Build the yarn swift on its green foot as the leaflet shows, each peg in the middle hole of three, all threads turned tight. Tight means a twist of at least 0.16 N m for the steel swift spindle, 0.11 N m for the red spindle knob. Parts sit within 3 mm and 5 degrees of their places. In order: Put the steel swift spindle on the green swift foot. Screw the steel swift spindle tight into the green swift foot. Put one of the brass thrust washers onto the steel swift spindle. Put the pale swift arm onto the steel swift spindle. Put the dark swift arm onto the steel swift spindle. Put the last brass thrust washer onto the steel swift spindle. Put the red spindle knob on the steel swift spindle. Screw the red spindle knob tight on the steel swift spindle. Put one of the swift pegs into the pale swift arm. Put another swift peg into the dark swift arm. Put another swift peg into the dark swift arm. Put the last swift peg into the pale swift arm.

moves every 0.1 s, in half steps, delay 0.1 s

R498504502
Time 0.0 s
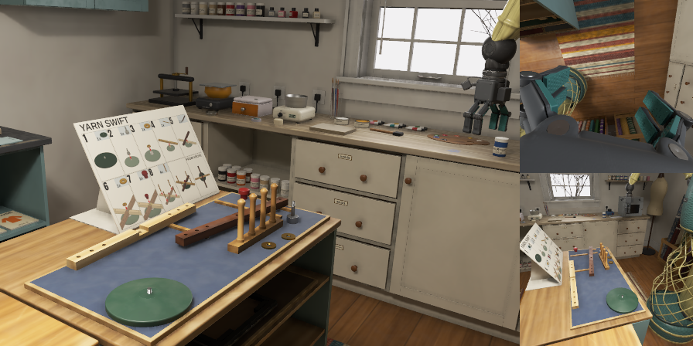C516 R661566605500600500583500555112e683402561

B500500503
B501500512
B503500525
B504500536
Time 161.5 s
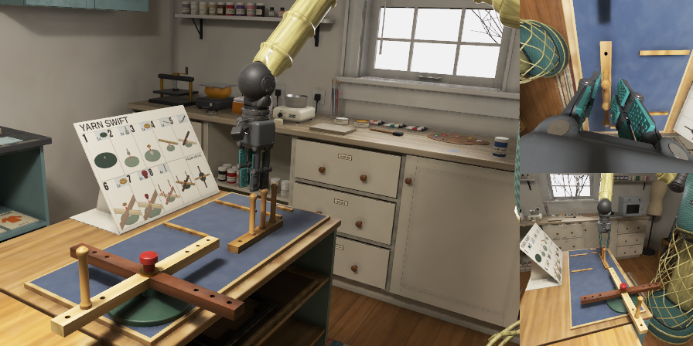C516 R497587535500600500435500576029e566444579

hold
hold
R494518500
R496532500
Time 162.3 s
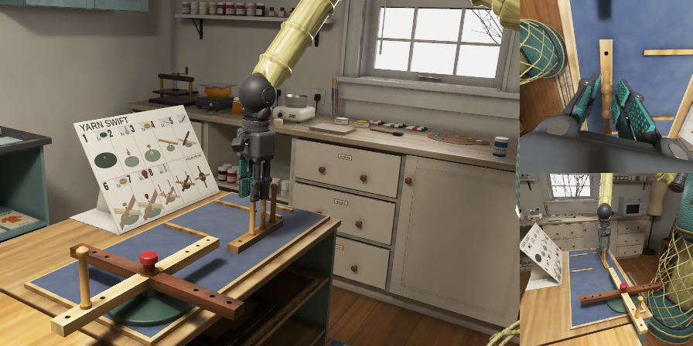C516 R498595535500600500435500576029e561448578

R496552502e488512495
R498550502e488510493
R498540502e492504494
R498528502e498496496
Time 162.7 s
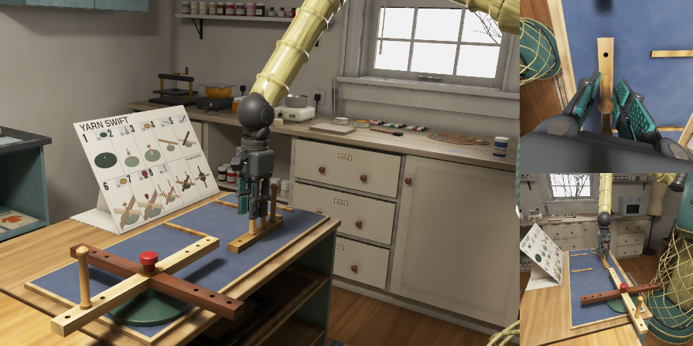C516 R497604535501600500435500576029e556455577

hold
R498506500
hold
R498504502500498500471
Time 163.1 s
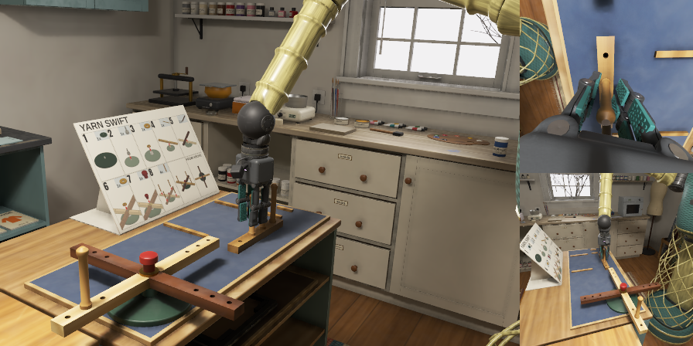C516 R498609535500600500435500576029e555457576

hold
hold
hold
hold
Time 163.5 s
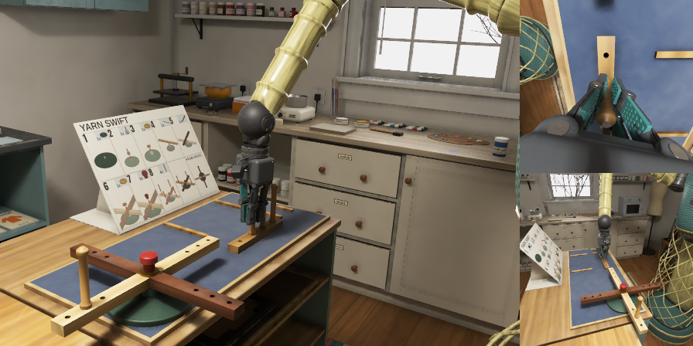C516 R498609535500600500434500576009e555457576

hold
R496486502
R496468502
R494452500
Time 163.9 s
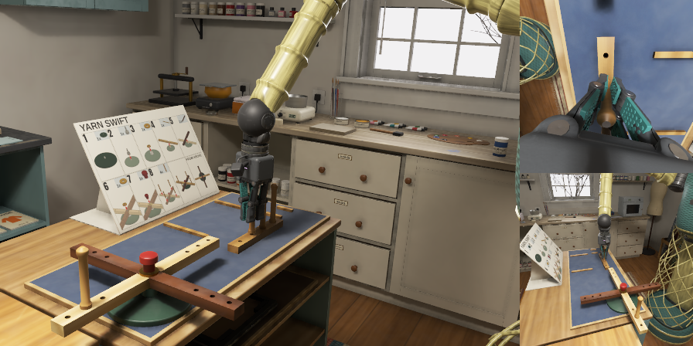C516 R497606535500600500434500576008e556456576

R486446493e528448502
R459450474e509464488
R431460452e484476469
R409472437e463488454
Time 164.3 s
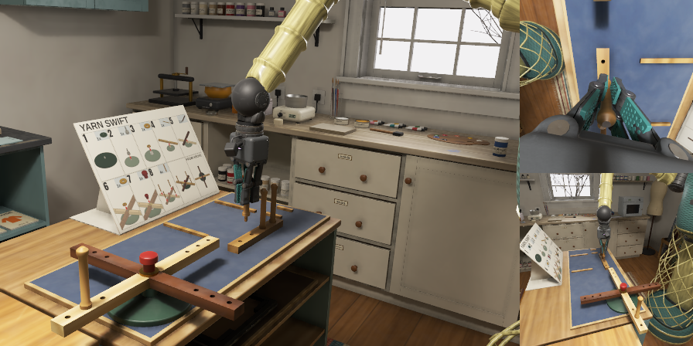C516 R492595531500600500434500576008e558450576

R400480430e455498447
R400484430e453502441
R402488430e453504439
R400490432e453508437
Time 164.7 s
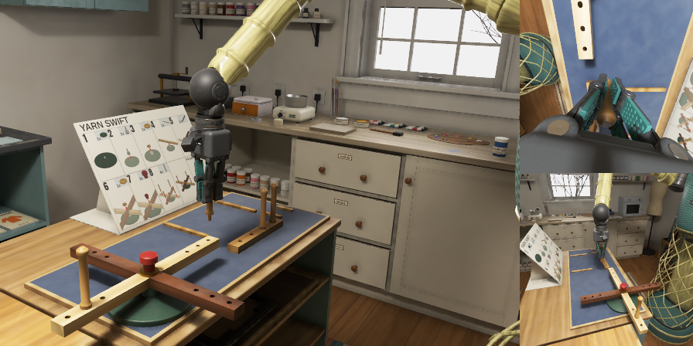C516 R470589515501600500434501575008e547453564

R402494434e454514435
R404498435e454520431
R404498435e452526425
R406500435e450536419
